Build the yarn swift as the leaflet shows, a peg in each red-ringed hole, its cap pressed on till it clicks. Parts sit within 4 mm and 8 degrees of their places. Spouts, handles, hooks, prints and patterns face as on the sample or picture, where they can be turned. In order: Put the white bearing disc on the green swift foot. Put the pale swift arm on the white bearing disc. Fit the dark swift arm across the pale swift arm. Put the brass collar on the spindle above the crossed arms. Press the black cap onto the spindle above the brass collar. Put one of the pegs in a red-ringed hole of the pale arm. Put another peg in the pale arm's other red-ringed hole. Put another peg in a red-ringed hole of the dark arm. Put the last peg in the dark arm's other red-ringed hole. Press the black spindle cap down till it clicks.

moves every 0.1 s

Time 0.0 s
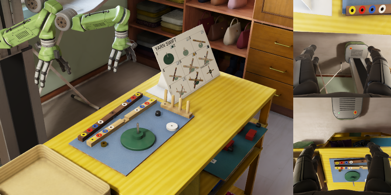C532 R402695604500600500561500579126t518426647i518574647m482574647r482426647e333660625 L472713671500600500439500421126t518574647i518426647m482426647r482574647e402665699

R499499500 L499499500t500499500i500501500m500501500r500499500
R500499493499500499500t500506500i500494500m500494500r500506500 L499493499t500494500i500506500m500506500r500494500
R501497481498500498500t500512500i500489500m500489500r500511500 L500482497500501500500t500488500i500512500m500512500r500488500
R502495467498499497500t500511500i500489500m500489500r500511500 L504477488500505500500t500489500i500512500m500512500r500488500
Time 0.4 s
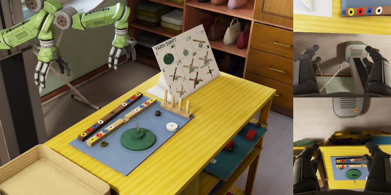C532 R402694599502600499561500579115t518435647i518565647m482565647r482435647e334660624 L472708670500600500438500422114t518565647i518435647m482435647r482565647e402663699

R503494456497499495500t500509499i500489499m500489499r500510499 L509478474500511500500t500491500i500511500m500511500r500489500
R503493449496499494500t500506500i500489500m500489500r500511500 L514483464500515500500t500494500i500511500m500511500r500489500
R501493446495499495500t500505500i500489500m500489500r500511500 L515490460500517500500t500495500i500511500m500511500r500489500
R497492446495499495500t500505500i500488500m500488500r500512500 L515494459500518500500t500495500i500511500m500511500r500489500
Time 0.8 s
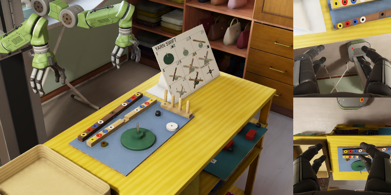C532 R404692576509599494560500580093t518443647i518552647m482552647r482448647e339662619 L478703654499600501422500438092t518556647i518448647m482448647r482552647e412658692

R493491447495499494500t500507500i500489500m500489500r500511500 L515495459499518499500t500493500i500511500m500511500r500489500
R489490449495499494500t500508500i500489500m500489500r500511500e503502491 L515495459499517499500t500492500i500511500m500511500r500489500e525497475
R485490449495499495500t500508500i500488500m500488500r500512500e500497492 L514495459499517499500t500491500i500512500m500512500r500488500e525496473
R481490450496499496500t500509500i500489500m500489500r500511500 L514495459499518500500t500491500i500511500m500511500r500489500
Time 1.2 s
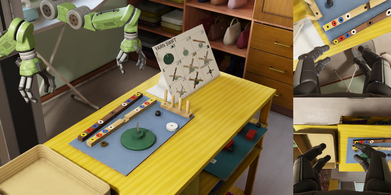C532 R399688554517598488558500582070t518453647i518539647m482539647r482461647e340661612 L485701636499600501408500460069t518547647i518461647m482461647r482539647e422656680

R478490451497499496500t500509500i500495500m500495500r500505500 L515495459499518500500t500491500i500505500m500505500r500495500
R476490452496499496500t500509500i500496500m500496500r500504500 L516495459499517499500t500492500i500504500m500504500r500496500
R474490453496499496500t500510500 L516496459499517499500t500490500
R473490454496499496500t500506499i500487498m500487498r500513498 L515496460499518499500t500496499i500509498m500509498r500491498
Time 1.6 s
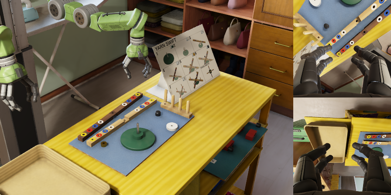C532 R390684533523596485556500583053t518464647i518533647m482533647r482466647e340659603 L492700618499600501401499485053t518535647i518467647m482467647r482533647e432649668

R474491456497499496500t500501500i500499500m500499500r500501500 L515495461499517499500t500487497i500522494m500522494r500478494
R477491462497499496500t500505499i500495499m500495499r500505499 L513496467499514499500t500497500i500502500m500502500r500498500
R482492471497499497500t500501501i500505501m500505501r500495501 L510497476499511499500t500500501i500493502m500493502r500507502
R489495483t500501500 L505498487499507499500
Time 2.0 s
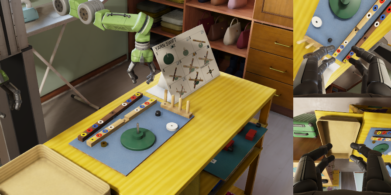C532 R381681517528594482555499584047t518468647i518530646m482530646r482470646e338657593 L497698605499600501400499505044t518532647i518471646m482471646r482529646e440640657

L502498496
R499498502i500502500m500502500r500498500
hold
hold
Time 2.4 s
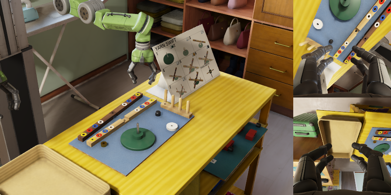C532 R381680516528594481555500584050t518467646i518533647m482533647r482467647e338657592 L498698604500600500400500506049t518533647i518468647m482468647r482532647e440639656

hold
hold
Re501505498 L499500502
R499499502
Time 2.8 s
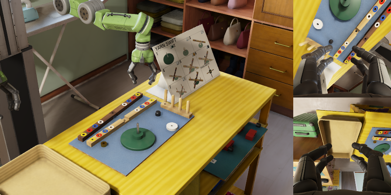C532 R381681516528594481555500584050t518467646i518533647m482533647r482467647e338658592 L498698604500600500400500506049t518533647i518468647m482468647r482532647e440640656

hold
hold
hold
L499499502 B501500500
B507503498
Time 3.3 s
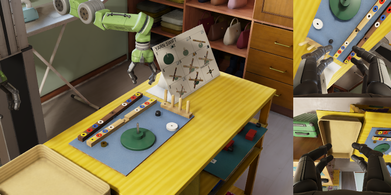C532 R381681516528594481555500583050t518467646i518533647m482533647r482467647e338658592 L498698604500600500400500506049t518533647i518468647m482468647r482532647e440640656

B517508495
B528513492
B536516489
B542518488
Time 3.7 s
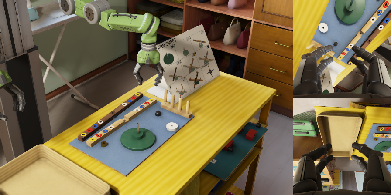C532 R387680513528594481557500582050t518467646i518533647m482533647r482467647e348658589 L506698599500600500400500508049t518533647i518468647m482468647r482532647e451640651

B545520487
B545520487
B541518488
B533514490
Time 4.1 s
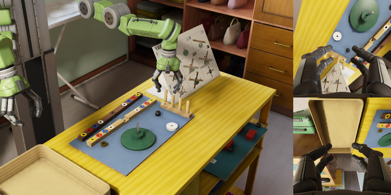C532 R403681506527594480560500580050t518467646i518533647m482533647r482467647e364658584 L525699586500600500401500512049t518533647i518468647m482468647r482532647e470640642

B523510493
B512505496
hold
hold
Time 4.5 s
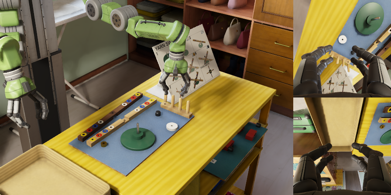C532 R407681503527594479561500579050t518467646i518533647m482533647r482467647e370658582 L531699582500600500401500513049t518533647i518468647m482468647r482532647e476640639

hold
hold
R504501500500500500500
hold
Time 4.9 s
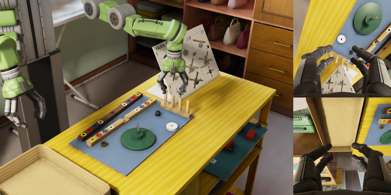C532 R406681503527594479561500579050t518467646i518533647m482533647r482467647e370658582 L529698582500600500401500513049t518533647i518468647m482468647r482532647e476640638

R501499501
hold
hold
hold
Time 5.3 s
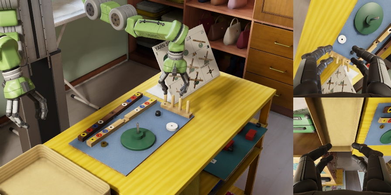C532 R406681503527594479561500579050t518467646i518533647m482533647r482467647e370658582 L530698582500600500401500513049t518533647i518468647m482468647r482532647e476640639

R499501501 L499501502
R501507501e501507498 L500507501e502505498
R501514501e501515498 L500515501e501514499
R501521501e501521499 L500521501e501520499
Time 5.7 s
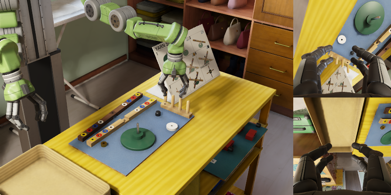C532 R406684503527594479561500579050t518467646i518533647m482533647r482467647e370661582 L530702582500600500401500513049t518533647i518468647m482468647r482532647e476643638

R500525501e500524500 L500525501e501522499
R499524502e500524500 L499524502e501522499
R499522502e501523499 L498522502e501522499
R499521502e501522498 L499521502e501521499
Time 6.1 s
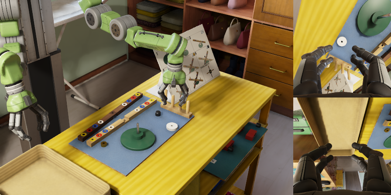C532 R406695503527594479561500579050t518467646i518533647m482533647r482467647e370671582 L530712582500600500401500513049t518533647i518468647m482468647r482532647e476653638

R500520501e501522498 L499520502e501521499
R500520501e501521498 L500520502e501521499
R500521501e501521499 L500521502e501521499
R499517501e501519498 L500517501e501518499
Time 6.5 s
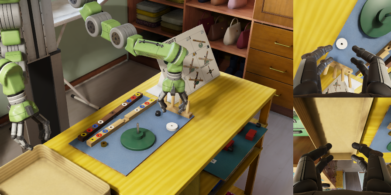C532 R406704503527594479561500579050t518467646i518533647m482533647r482467647e370681582 L530722582500600500401500513049t518533647i518468647m482468647r482532647e476663638

R499509502e501513497 L499509501e501512499
hold
hold
hold
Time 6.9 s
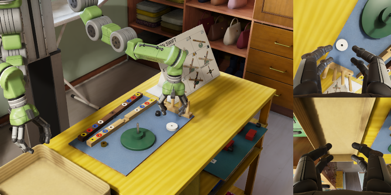C532 R406707503527594479561500579050t518467646i518533647m482533647r482467647e370684582 L530724582500600500401500513049t518533647i518468647m482468647r482532647e476666638

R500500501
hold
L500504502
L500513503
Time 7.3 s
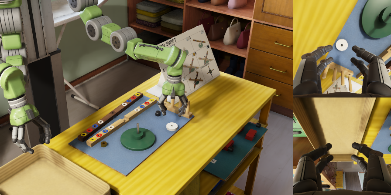C532 R406707503527594479561500579050t518467646i518533647m482533647r482467647e370684582 L530725582500600500401500513049t518533647i518468647m482468647r482532647e476666638

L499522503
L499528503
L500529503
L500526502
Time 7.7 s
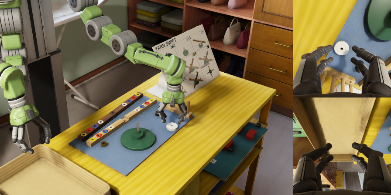C532 R406707503527594479561500579050t518467646i518533647m482533647r482467647e370684582 L530736583500600500401500513049t518533647i518468647m482468647r482532647e476670639

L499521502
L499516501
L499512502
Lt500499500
